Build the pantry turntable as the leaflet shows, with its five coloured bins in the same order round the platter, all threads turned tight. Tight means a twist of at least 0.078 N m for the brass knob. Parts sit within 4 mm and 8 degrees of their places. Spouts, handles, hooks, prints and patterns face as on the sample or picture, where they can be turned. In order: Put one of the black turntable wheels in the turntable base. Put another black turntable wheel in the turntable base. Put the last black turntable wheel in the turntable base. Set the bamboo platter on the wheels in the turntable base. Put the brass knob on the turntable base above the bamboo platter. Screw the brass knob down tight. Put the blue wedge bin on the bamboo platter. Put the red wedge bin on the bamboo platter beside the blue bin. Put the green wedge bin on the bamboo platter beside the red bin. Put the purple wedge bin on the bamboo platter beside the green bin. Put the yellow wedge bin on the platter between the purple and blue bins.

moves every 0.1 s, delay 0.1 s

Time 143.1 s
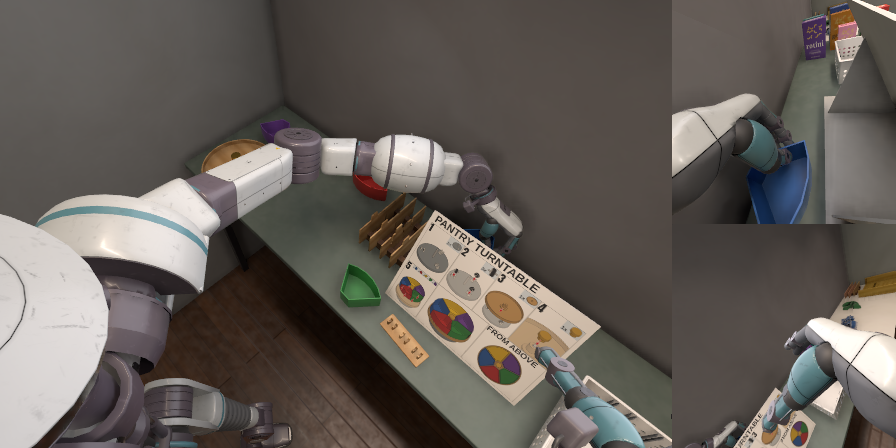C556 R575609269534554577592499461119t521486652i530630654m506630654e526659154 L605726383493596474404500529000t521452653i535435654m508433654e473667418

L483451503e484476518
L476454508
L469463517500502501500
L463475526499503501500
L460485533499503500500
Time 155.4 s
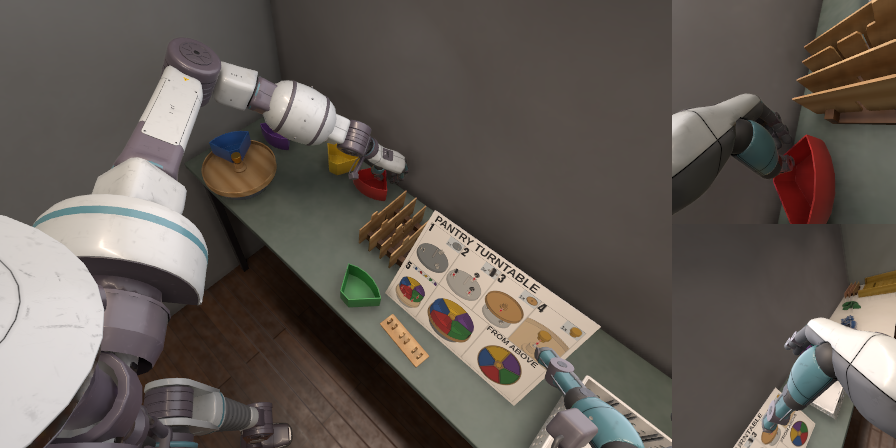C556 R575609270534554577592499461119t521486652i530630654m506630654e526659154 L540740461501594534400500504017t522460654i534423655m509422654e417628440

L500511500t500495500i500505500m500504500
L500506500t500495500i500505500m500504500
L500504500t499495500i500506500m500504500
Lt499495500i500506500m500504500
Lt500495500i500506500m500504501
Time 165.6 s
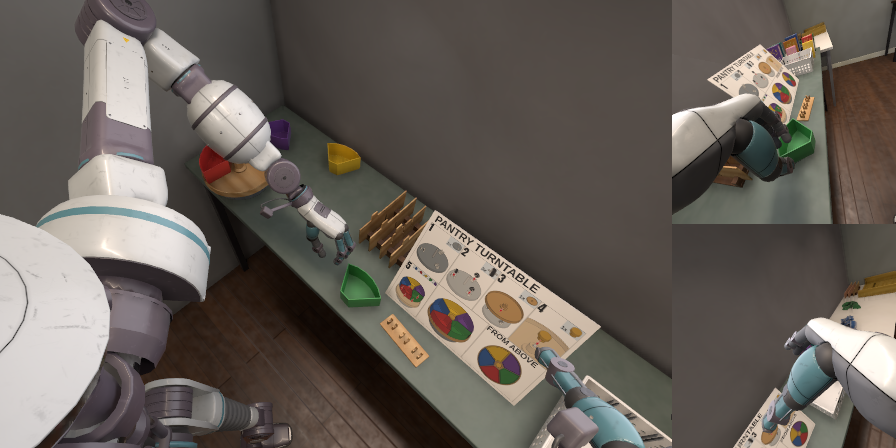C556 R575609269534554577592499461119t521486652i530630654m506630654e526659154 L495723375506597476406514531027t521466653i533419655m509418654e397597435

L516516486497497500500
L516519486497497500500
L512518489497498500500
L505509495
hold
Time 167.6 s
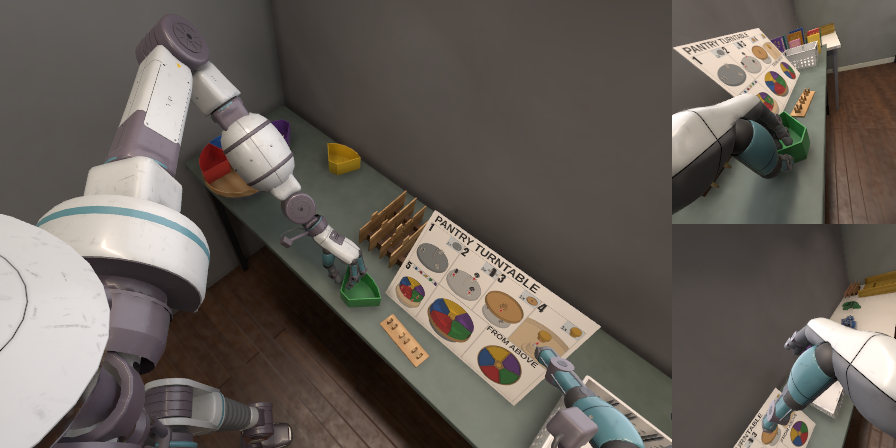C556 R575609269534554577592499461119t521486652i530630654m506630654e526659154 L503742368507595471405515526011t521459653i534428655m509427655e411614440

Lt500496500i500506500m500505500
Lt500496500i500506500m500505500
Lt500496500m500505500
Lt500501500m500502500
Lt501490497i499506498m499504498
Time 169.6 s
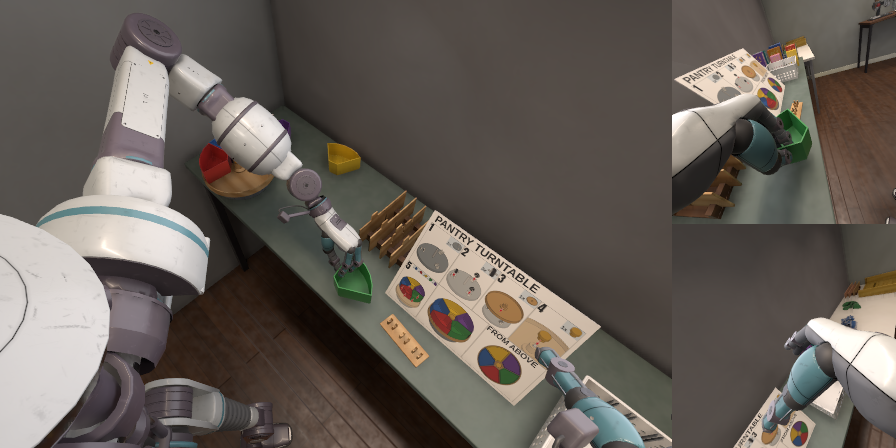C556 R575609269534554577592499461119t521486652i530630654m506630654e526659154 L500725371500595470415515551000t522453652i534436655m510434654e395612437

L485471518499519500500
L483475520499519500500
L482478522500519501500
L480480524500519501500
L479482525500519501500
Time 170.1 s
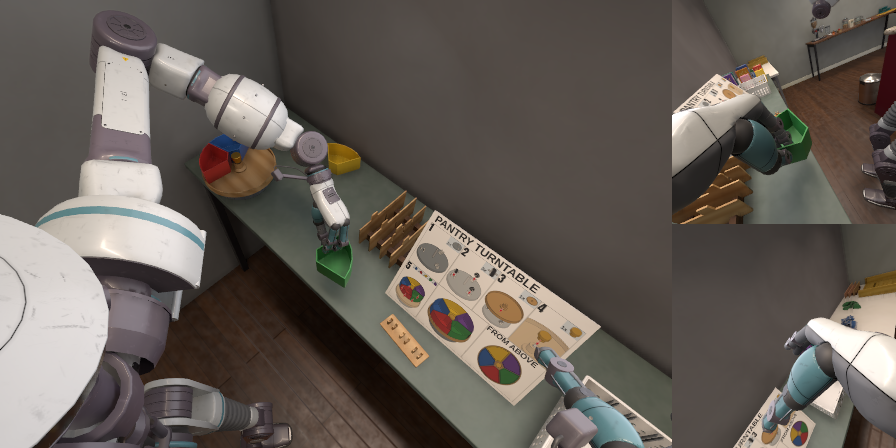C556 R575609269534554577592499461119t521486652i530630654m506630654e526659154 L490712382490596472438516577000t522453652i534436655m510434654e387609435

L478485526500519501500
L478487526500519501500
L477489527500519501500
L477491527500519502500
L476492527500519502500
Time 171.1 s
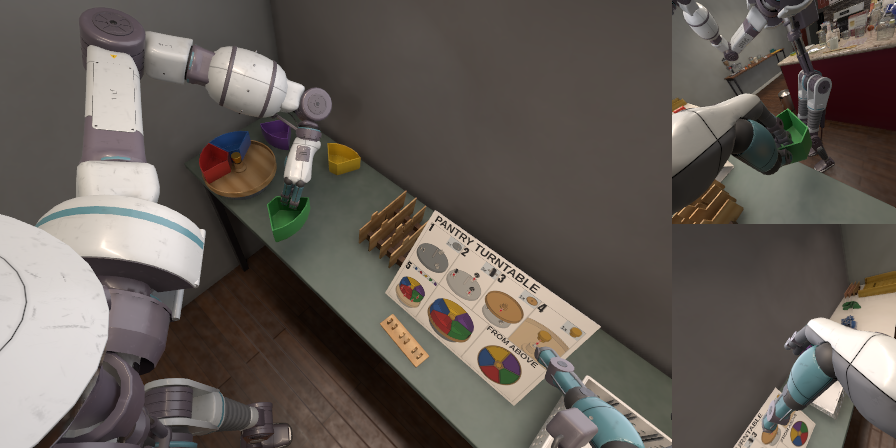C556 R575609269534554577592499461119t521486652i530630654m506630654e526659154 L463701411475596485503516599000t522453652i534436655m510434654e384607434

L475498528501520501500
L475499528501520501500
L475499527501519501500
L475500527501519501500
L475501528501519501500
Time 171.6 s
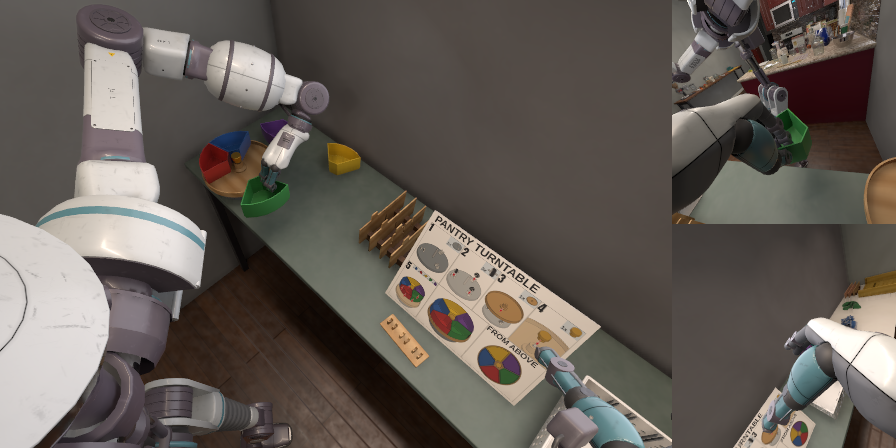C556 R575609269534554577592499461119t521486652i530630654m506630654e526659154 L450700427471596495537516591000t522453652i534436655m510434654e384605433

L475501528501519501500
L475502527501519501500
L475503527501519501500
L474503527502519501500
L474504528502519501500e498483496
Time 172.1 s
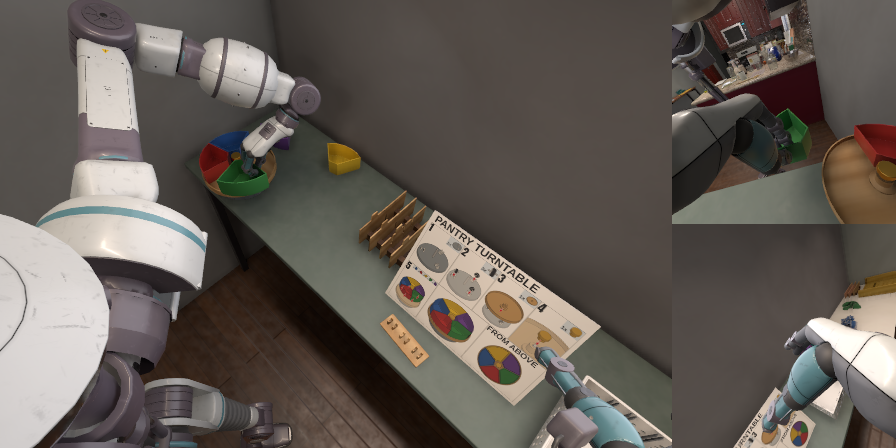C556 R575609270534554577592499461119t521486652i530630654m506630654e526659154 L436702442471596505566516573000t522453652i534436655m510434654e381602432

L474505527501520501500e499481496
L475507527501520501500
L476510526501519500500
L479513523501518500500
L483511518502514500500
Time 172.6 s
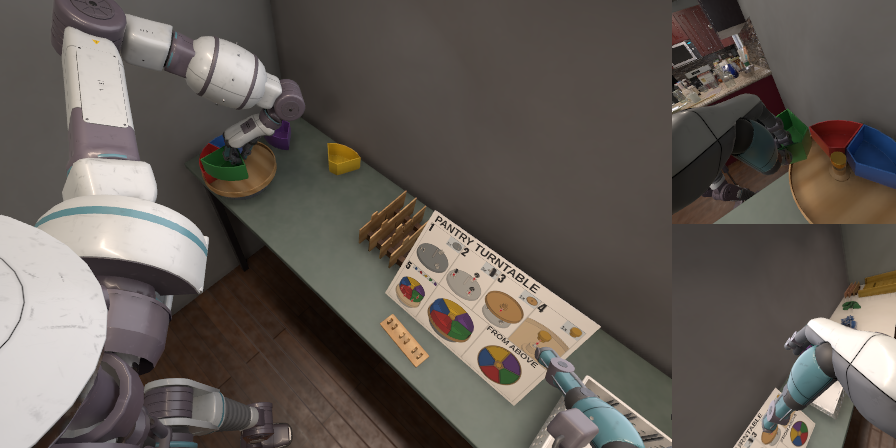C556 R575609269534554577592499461119t521486652i530630654m506630654e526659154 L423706456475596514587516546000t522453652i534436655m510434654e379595430

L488508513502510500500
L495504507501506500500
hold
hold
hold
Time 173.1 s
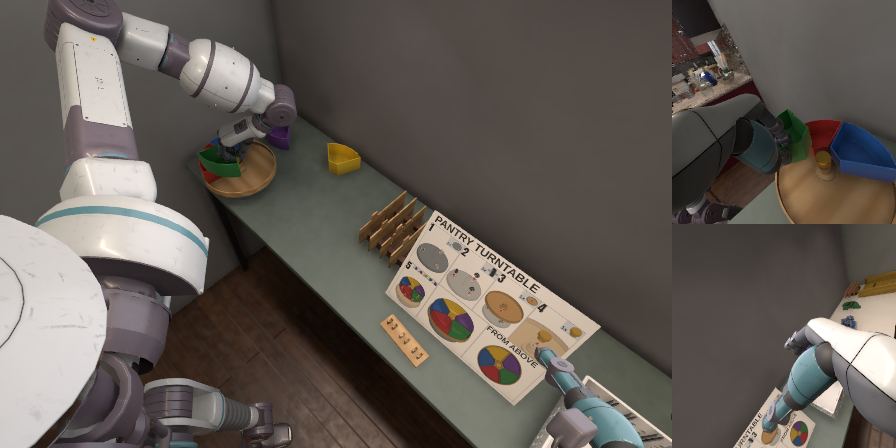C556 R575609269534554577592499461119t521486652i530630654m506630654e526659154 L420708459476595518591516537000t522453652i534436655m510434654e379593429

Lt505474489m497513493
hold
hold
L500501500500499500500
L500503500500494500500
L500506500500490501500
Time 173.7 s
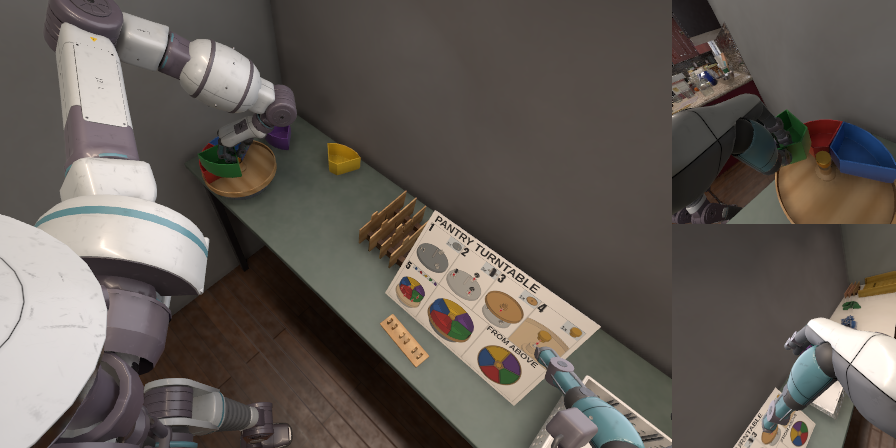C556 R575609269534554577592499461119t521486652i530630654m506630654e526659154 L420709459476595518591516539000t521453652i534436655m507434654e379594430

L500507501500493501500
L500507501
L499508500
L499512499
L500515499
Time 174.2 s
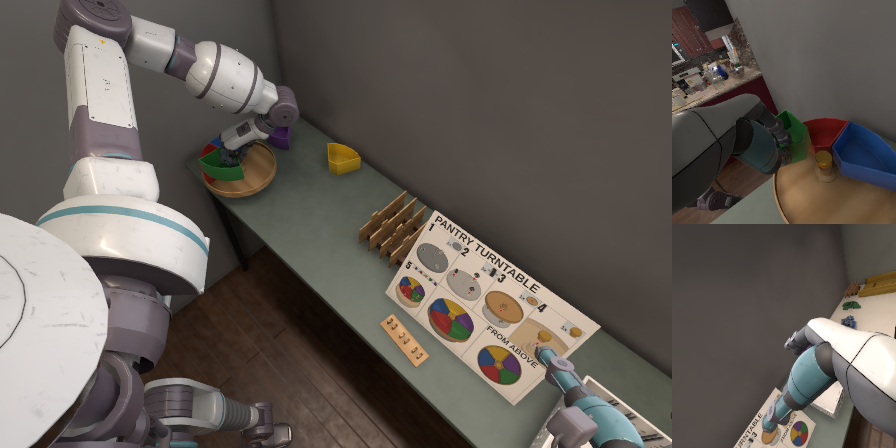C556 R575609270534554577592499461119t521486652i530630654m506630654e526659154 L420713459474595516587516547000t521453652i534436655m507434654e382596431

L501518500e505510504
L501520501
L501520501
L499517500
L500514500t503480492i497512495m501509495
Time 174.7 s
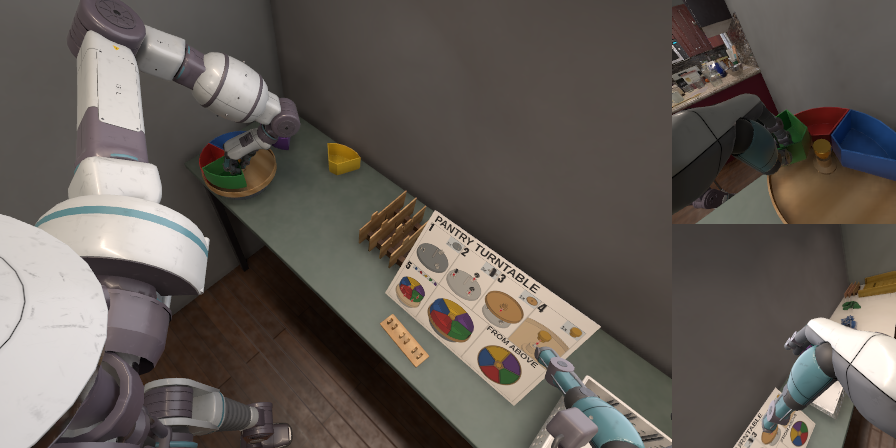C556 R575609270534554577592499461119t521486652i530630654m506630654e526659154 L420723459474595515587517546000t521453652i534436655m507434654e386601434

L500511499t501493498i499504499m500503499
L500509500t500501500i500499500m499500500
L500505500m499499500
L500502500i500499500
Lt500500499i500499500m500499500
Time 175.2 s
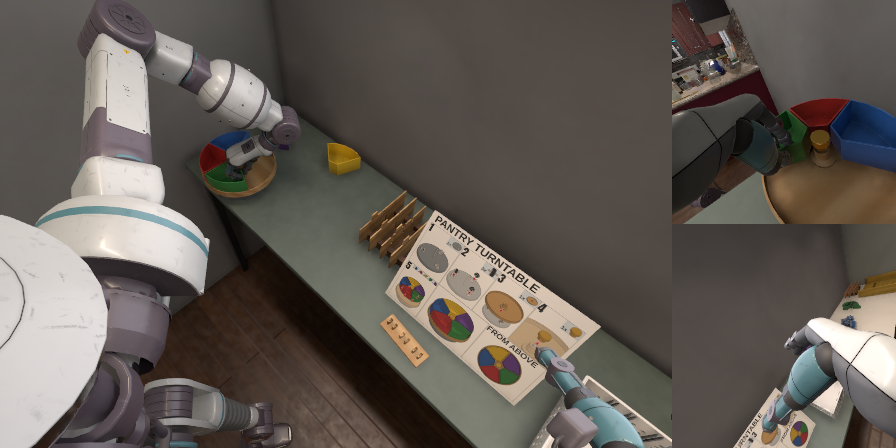C556 R575609270534554577592499461119t521486652i530630654m506630654e526659154 L420728459474595516587516546001t521455653i534434655m507433654e388603435

Lt500502500i500497500m499497500
Lt500507500i500488501m500492500
Lt500511501i500485500m501489500
Lm502490500
Lt500505500i499495499
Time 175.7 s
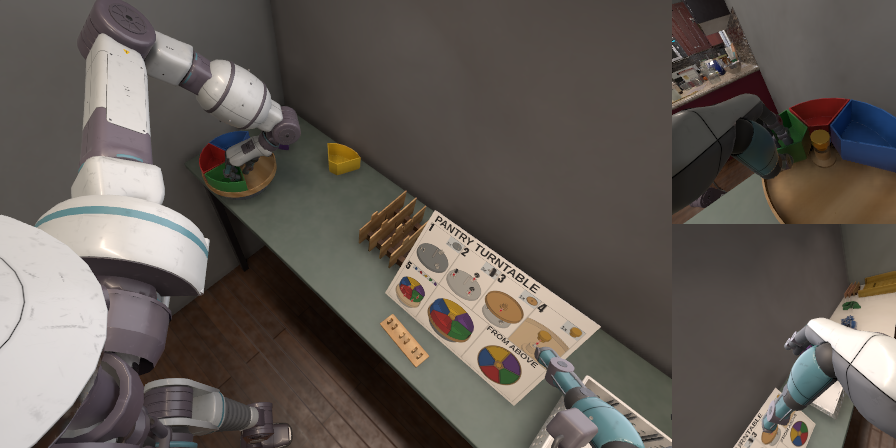C556 R575609269534554577592499461119t521486652i530630654m506630654e526659154 L420728459474595516587516546020t521463653i534422655m508423654e388603435

Lt500501500m501497500
L500499500
L500491500
L501483500500499500500t500499500
L505480501500494499500
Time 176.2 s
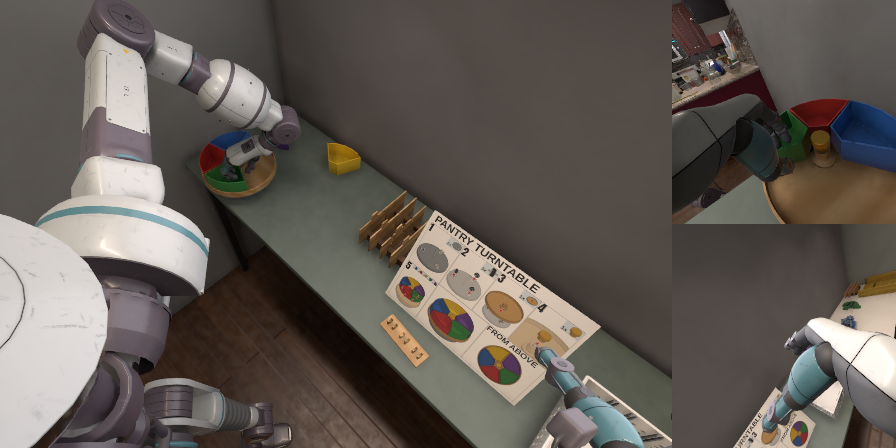C556 R575609270534554577592499461119t521486652i530630654m506630654e526659154 L420726459474595515587516546026t521466653i533419655m509419654e387601434

L509481504499489498500
L514485506497485497500
L517490507497483497500e500509502
L518493508497482496500
L518494509497482496500
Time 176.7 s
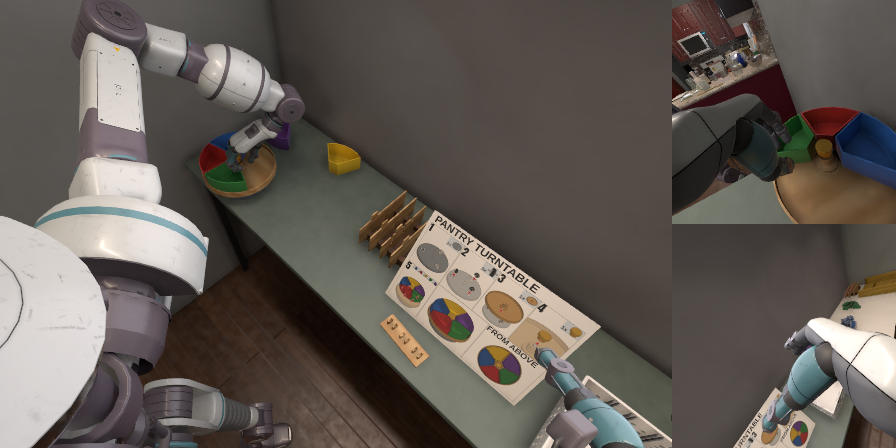C556 R575609269534554577592499461119t521486652i530630654m506630654e526659154 L427717461475597506574514566026t521465653i533419655m509419654e386603434

L518495510498482496500
L519496510499482496500
L518496511499482496500
L517496512499482496500
L516497514499482495500
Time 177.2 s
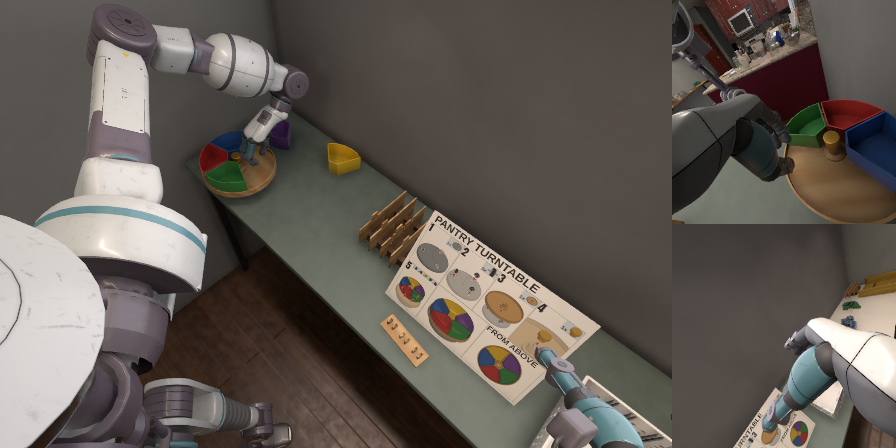C556 R575609269534554577592499461119t521486652i530630654m506630654e526659154 L437715467482598496548512587026t521465653i533419655m509419654e389608436

L516498514499482495500
L515498514500482495500
L514498515501482495500
L513499516501482495500
L513500517501482495500
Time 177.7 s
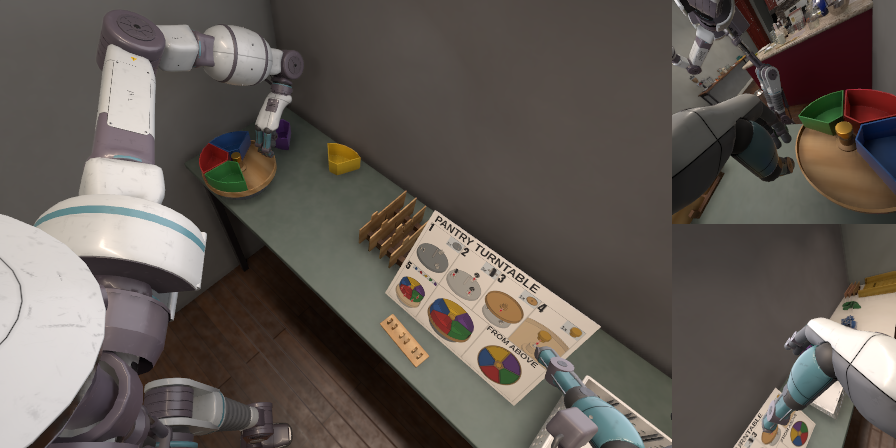C556 R575609269534554577592499461119t521486652i530630654m506630654e526659154 L446714474493599491516510598026t521465653i533419655m509419654e392611437

L512500517501482495500
L511500518501482495500
L510500518502482496500
L509500519502481496500
L507501519502481495500
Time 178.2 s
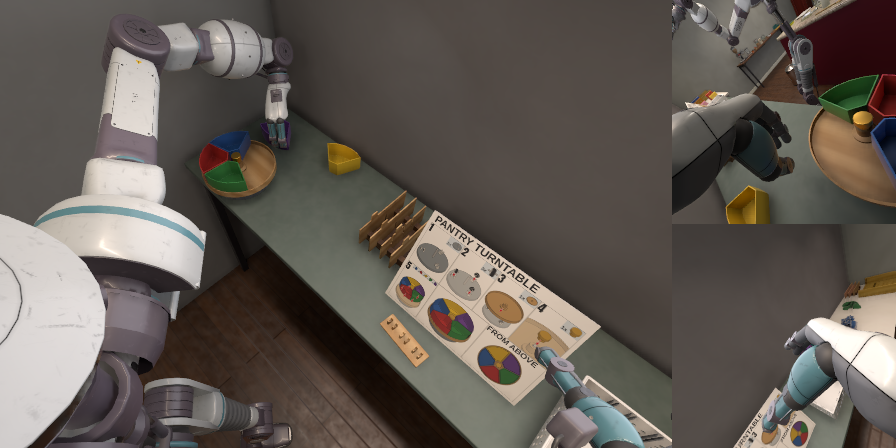C556 R575609270534554577592499461119t521486652i530630654m506630654e526659154 L453714484504600492482508598026t521465653i533419655m509419654e393613437

L506502520503482496500
L504503520504482496500
L504502520504482496500e489504498
L503503520503482496500e486510497
L503504520503482496500e484512496
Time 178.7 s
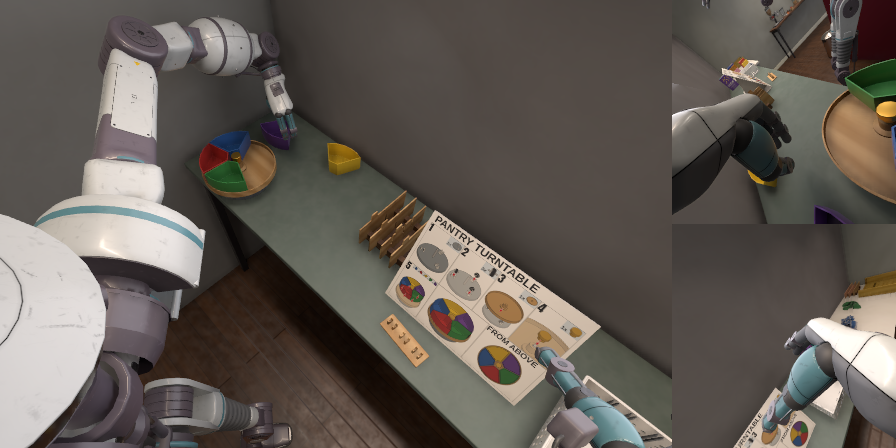C556 R575609269534554577592499461119t521486652i530630654m506630654e526659154 L456715495512599500450506586026t521465653i533419655m509419654e389615436

L501504520504482497500e481512495
L500505520505482497500e479514495
L499506520505482498500e480513494
L498506519504482498500e479515493
L497508519505482498500e478517492
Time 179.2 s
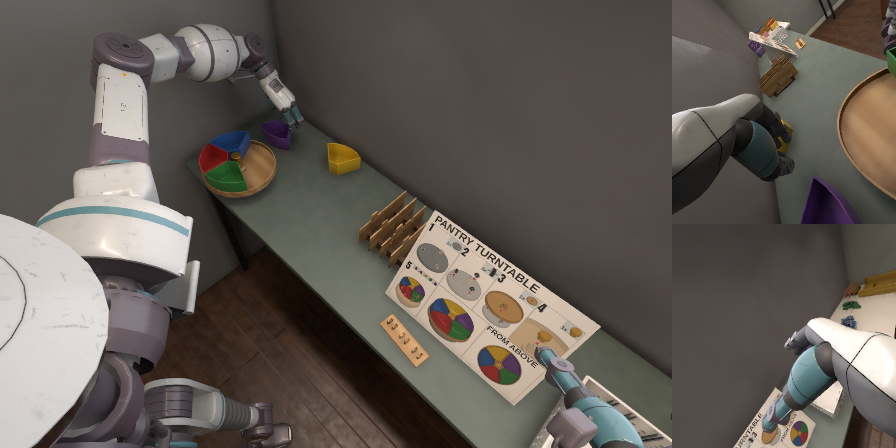C556 R575608269534554577592499461119t521486652i530630654m506630654e526659154 L457718507514598511424504565026t521465653i533419655m509419654e380623434

L497509518505482498500e478518491
L496510517505482499500e481515492
L497511517505482499500
L496513516505481499500
L496514515506482499500
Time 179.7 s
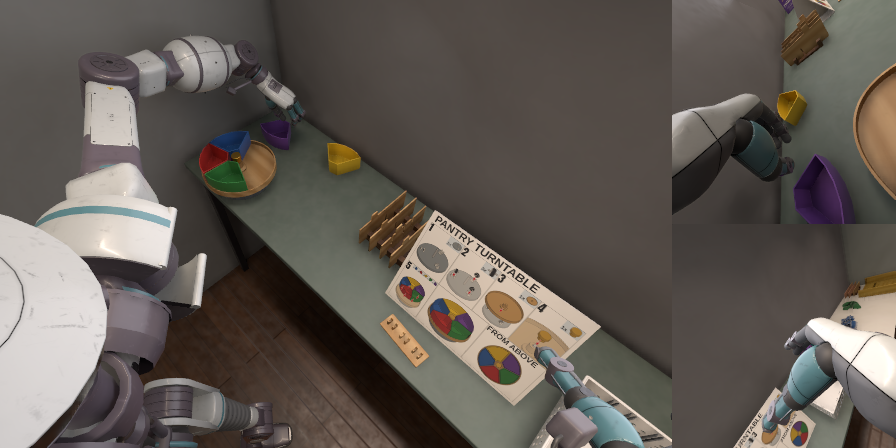C556 R575609269534554577592499461119t521486652i530630654m506630654e526659154 L455723518510597523406502535026t521465653i533419655m509419654e372628430

L496515512506482500500
L497517508505483500500
L498515505504486500500
L498511503503491501500
L499506500502495501500
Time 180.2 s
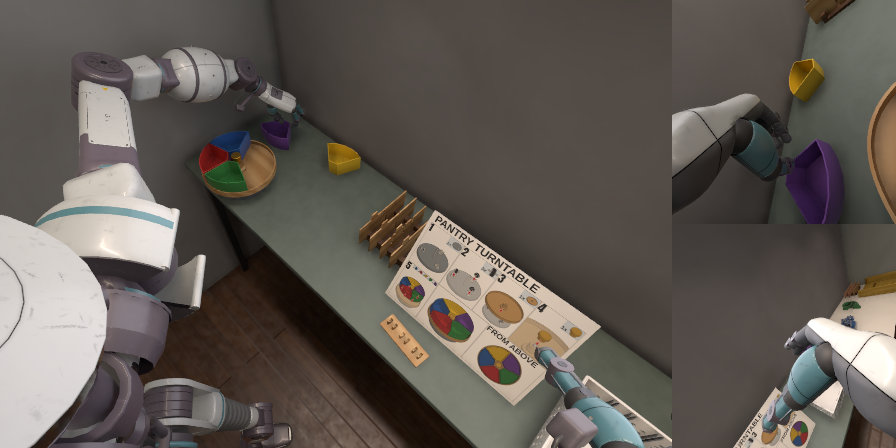C556 R575609269534554577592499461119t521486652i530630654m506630654e526659154 L453731523502594533400500506026t521465653i533419655m509419654e370626430

hold
hold
L500500500
hold
hold
hold
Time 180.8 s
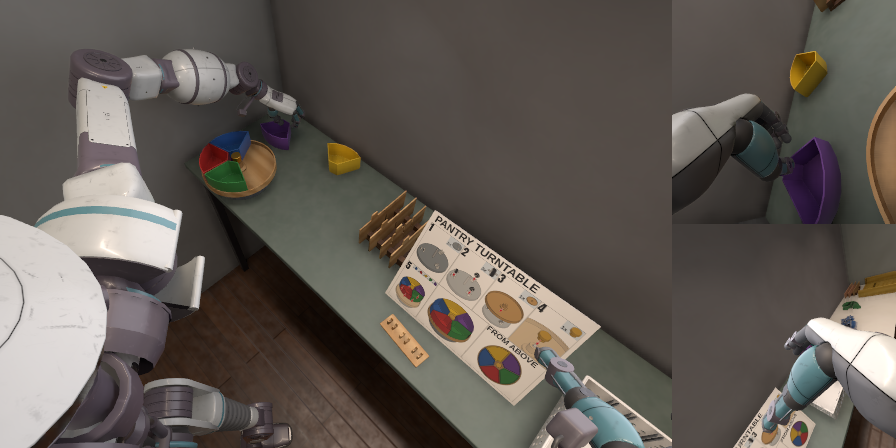C556 R575609269534554577592499461119t521486652i530630654m506630654e526659154 L453732523500594534400499503026t521465653i533419655m509419654e370626429

L501509500
L501518500t500499500i500501500m500501500
L501520501t500496500i500505500m500505500
L500518501e501517499
L500515500t500496500i500505500m500505500
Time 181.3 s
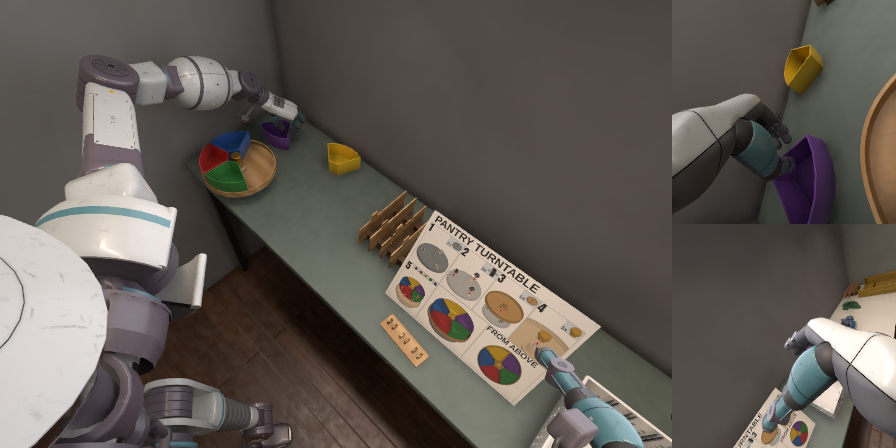C556 R575609270534554577592499461119t521486652i530630654m506630654e526659154 L453740524500594534400499503019t521462653i533423655m509423654e371632430

L500511500t500496500i500505500m500505500
L499506500i500505500m500505500
L500503500t500497500i500505500m500505500
Lt500496500i500505500m500505500
L500501500i500505500m500505500
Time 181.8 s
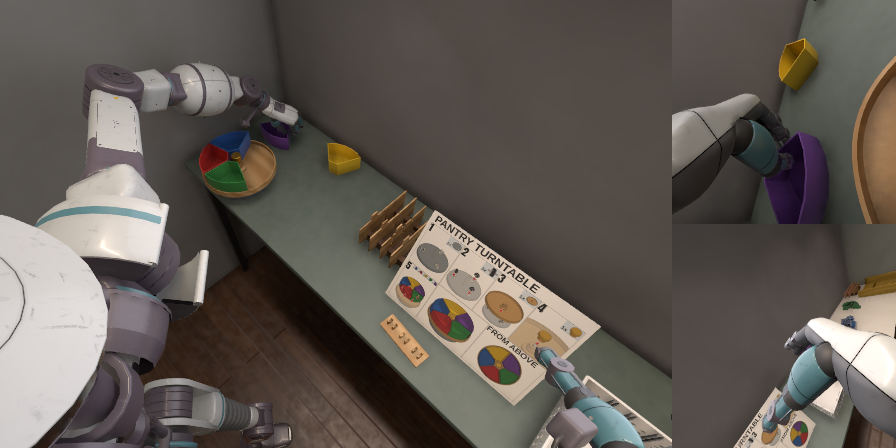C556 R575609269534554577592499461119t521486652i530630654m506630654e526659154 L453743524500594534400499503007t521457653i533430655m509430654e372635430

Lt500496500i500506500m500505500
Lt500496500m500504500
Lt500499500i500501500m500501500
Lt501489496i499505497m499504497
L500499500t502479492i498510496m499509495
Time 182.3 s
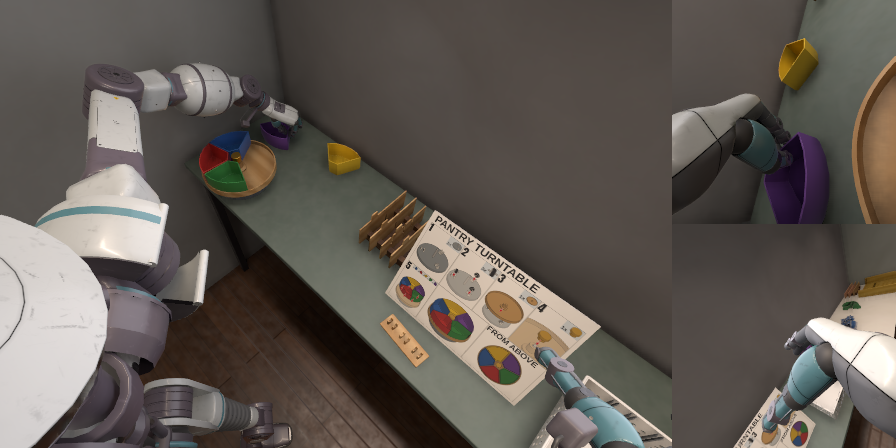C556 R575609269534554577592499461119t521486652i530630654m506630654e526659154 L453743524500594534400499503000t521455653i534434655m509434655e372635430

L500491500t503472488i497513494m499512493
L500480500t503474489
L500466500t503474489i496514494m498513493
L500455499500499500500
L499449499500495500500e484474493
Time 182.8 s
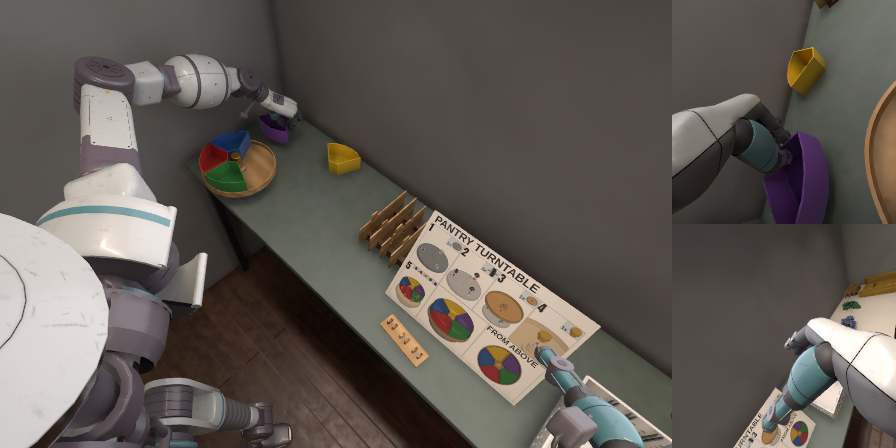C556 R575609270534554577592499461119t521486652i530630654m506630654e526659154 L453730524500594534400499502000t521452652i533435654m508435654e368627429

L499447499500489500500e481476491
L498446499499485500500e481475489
L496446499499483500500e482474489
L493447498500482500500e482476488
L491446497501482499500e484469487
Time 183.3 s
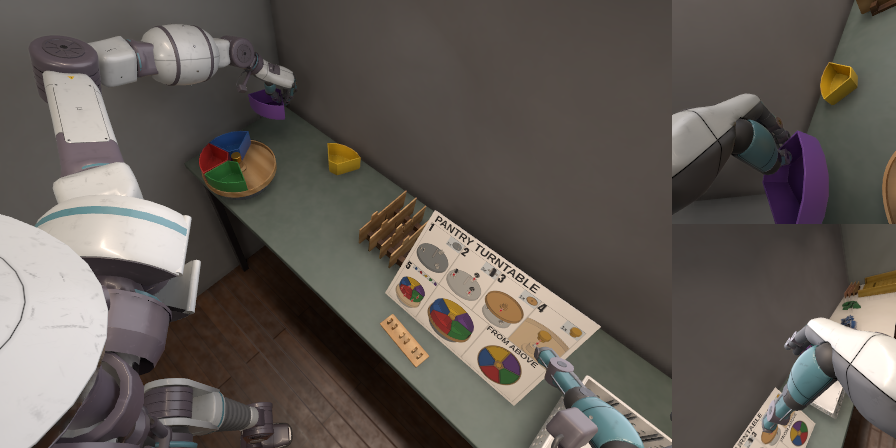C556 R575608270534554577592499461119t521486652i530630654m506630654e526659154 L451700523491594533403499476000t521452652i533435654m507435654e358613423

L488448496500482500500e489460487
L486448494500481500500e491458486
L484449491500481500500
L481452488500482500500
L478454484500482500500
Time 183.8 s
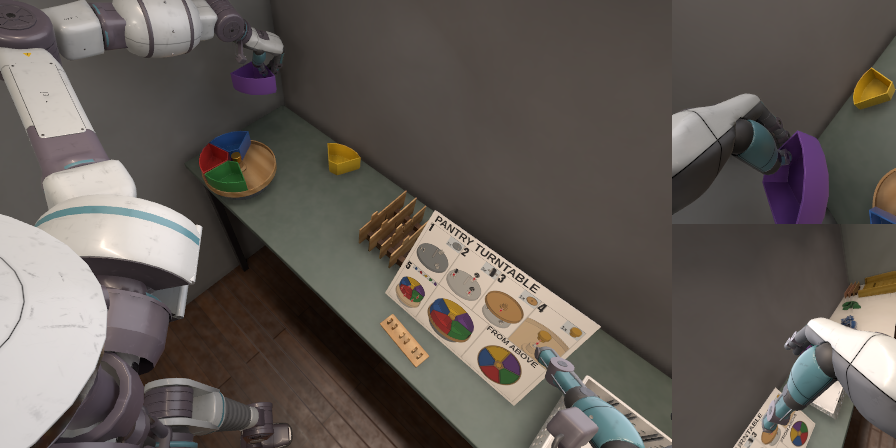C556 R575609269534554577592499461119t521486652i530630654m506630654e526659154 L442672518480594529417500444000t521452652i533435654m507435654e352591414

L476458479499482500500
L475467471499482500500
L476479463500481500500e483474471
L481496458500481500500e485481475
L488514456499482500500e490487483
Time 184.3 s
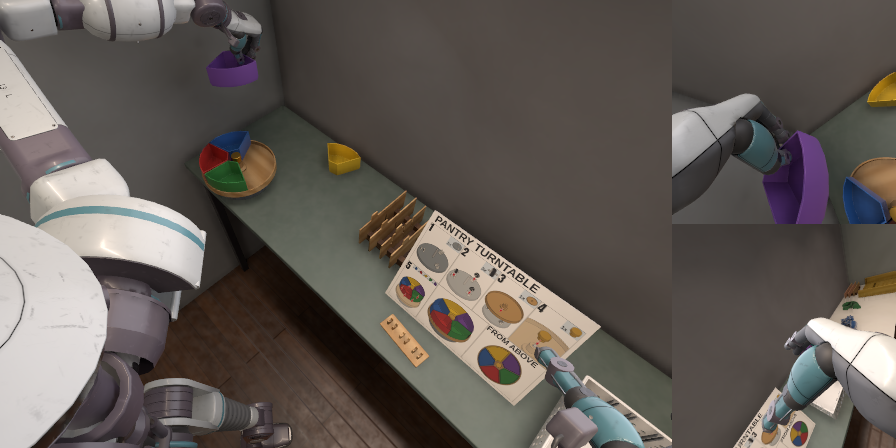C556 R575609269534554577592499461119t521486652i530630654m506630654e526659154 L430657501472594521441500419000t521452652i533435654m507435654e343576399

L495529459499482500500e497495495
L501540465499481501500e505504507
L505548471499481501500e512511518
L507552476499482500500
L507553481499482500500
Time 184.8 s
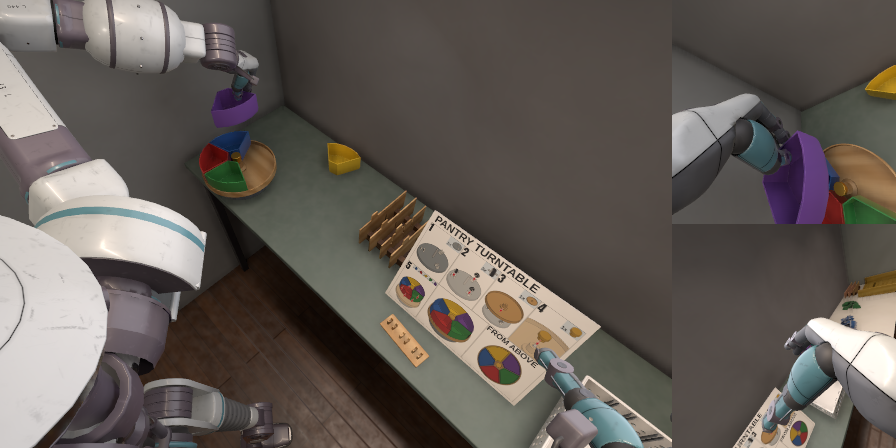C556 R575609269534554577592499461119t521486652i530630654m506630654e526659154 L429678482468594510472501404000t521452652i533435654m507435654e345578403

L506554485499482501500e531513532
L506554490499482501500
L505552493500483501500
L503543496500486501500
L501530498500491500500
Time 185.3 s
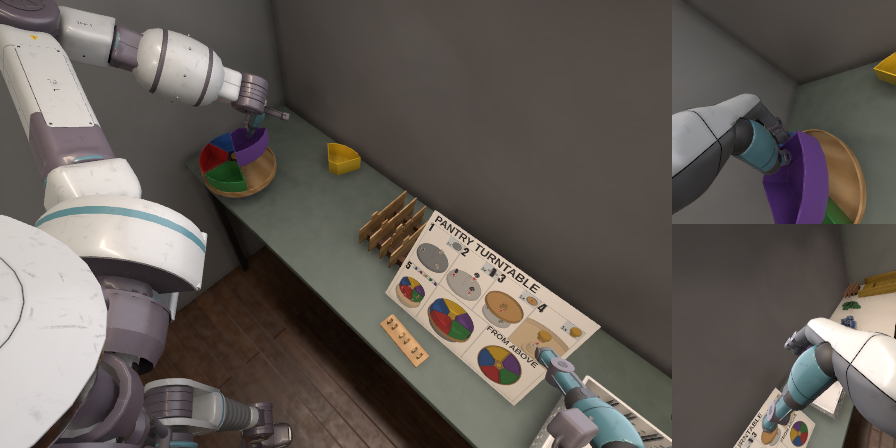C556 R575609270534554577592499461119t521486652i530630654m506630654e526659154 L432705477466594499503500400000t521452652i533435654m507435654e361588419

L500514499500495500500
L500504498
hold
hold
hold
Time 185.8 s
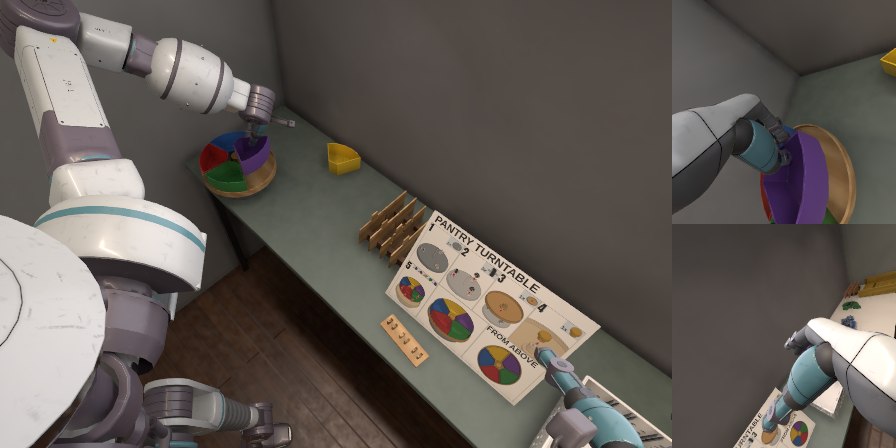C556 R575609269534554577592499461119t521486652i530630654m506630654e526659154 L431709476466594497508500400000t521452652i533435654m507435654e363590421

hold
hold
hold
L500505500502501499500
L501510501504502499500
